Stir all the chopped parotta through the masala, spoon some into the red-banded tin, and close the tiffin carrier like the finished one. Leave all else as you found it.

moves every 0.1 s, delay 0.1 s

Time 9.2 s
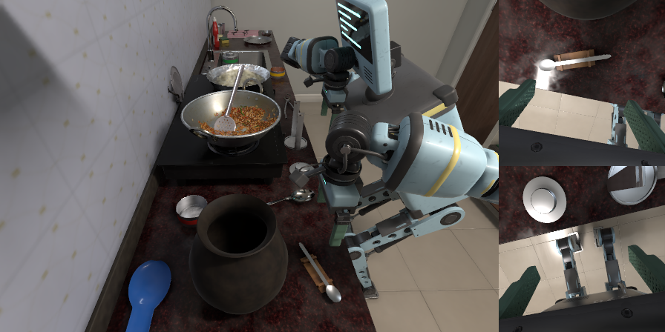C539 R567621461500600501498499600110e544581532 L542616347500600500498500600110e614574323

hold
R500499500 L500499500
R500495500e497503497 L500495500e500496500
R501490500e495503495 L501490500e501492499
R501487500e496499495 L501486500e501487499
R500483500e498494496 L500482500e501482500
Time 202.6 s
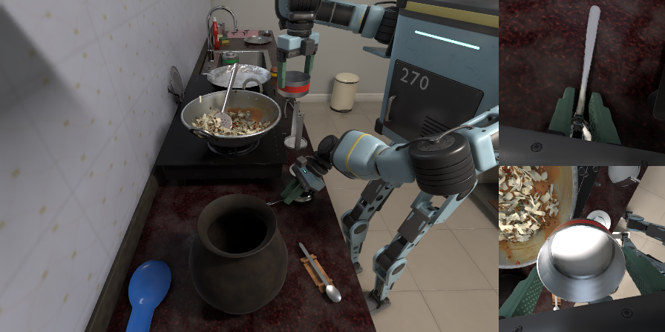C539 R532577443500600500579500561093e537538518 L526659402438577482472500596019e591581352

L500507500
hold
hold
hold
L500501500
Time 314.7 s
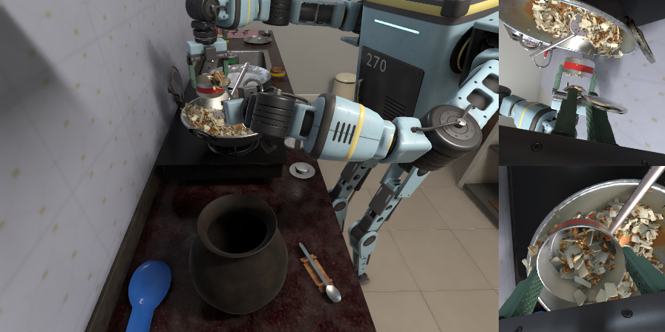C539 R467585461500600500592500539093e522540514 L489574404462531587408500460013e586569355

hold
hold
hold
hold
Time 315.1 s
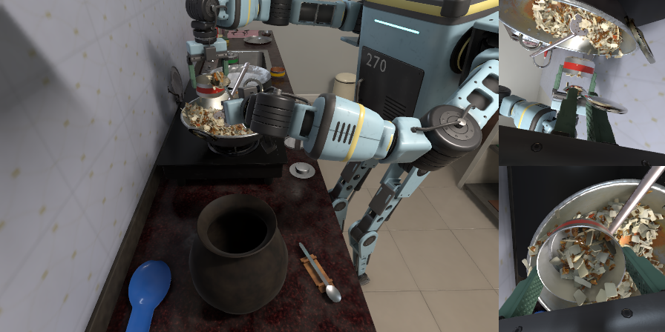C539 R467585461500600500592500539093e522540514 L489574404462531587408500460013e586569355

hold
hold
hold
hold
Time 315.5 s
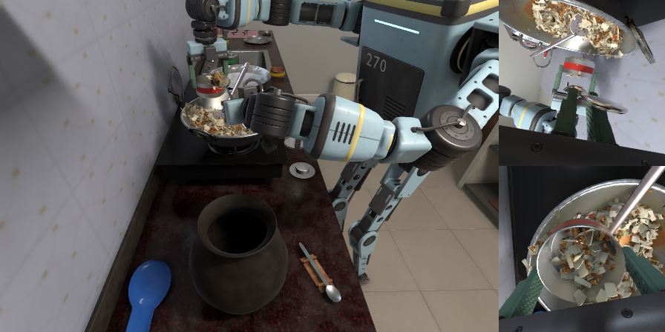C539 R467585462500600500592500539093e522540514 L489574404462531587408500460013e586569355

hold
hold
hold
hold
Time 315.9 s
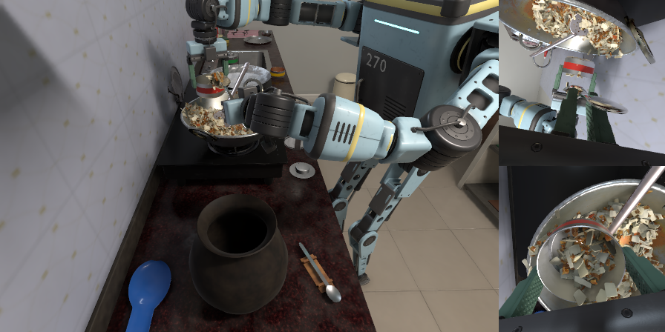C539 R467585462500600500592500539093e522540514 L489574404462531587408500460013e586569355

hold
hold
hold
hold
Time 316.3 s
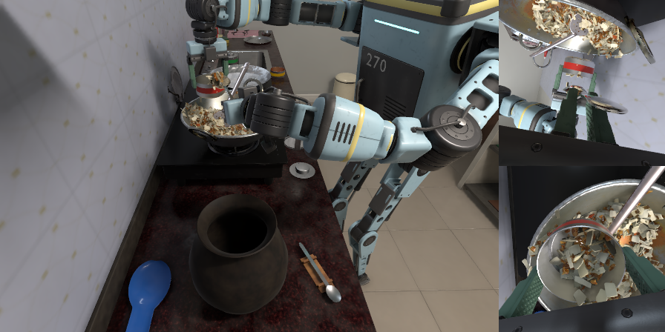C539 R467585462500600500592500539093e522540514 L489574404462531587408500460013e586569355

hold
hold
hold
hold
